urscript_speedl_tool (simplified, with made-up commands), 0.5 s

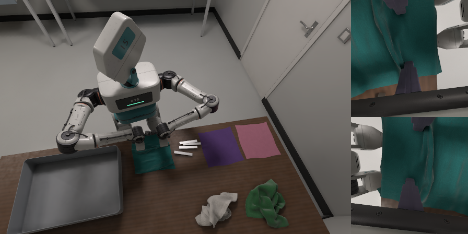R -152 1074 418, -3 99 14, 20 14 -97, 0. L -21 1074 445, -3 99 14, -20 -14 97, 0. Base. Camera 1888, 5 86 51, 100 -6 0

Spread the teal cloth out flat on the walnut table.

right: speedl(in_tool([0.001, 0.015, -0.002, 0.00, 0.00, 0.00]), a=5)
right: rq_move(255)
left: speedl(in_tool([0.000, -0.015, -0.002, 0.00, 0.00, 0.00]), a=5)
left: rq_move(255)
set_base([0.000, 0.000, 0.000])
